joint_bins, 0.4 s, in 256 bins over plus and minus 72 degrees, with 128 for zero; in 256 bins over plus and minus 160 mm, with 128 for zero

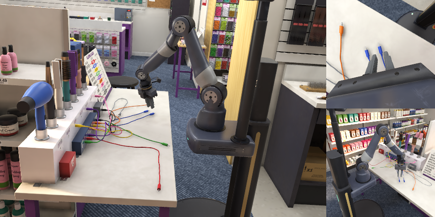R joints 25 37 100 -24 52 125, 376 -227 64, -23 -25 -94, -73 69 0, 22. Torso joints 523. Base. Camera 350 1421 661, -3 -94 -35, -100 0 7

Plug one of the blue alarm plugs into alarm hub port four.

131 137 129 124 118 132 50 128 128 128 128
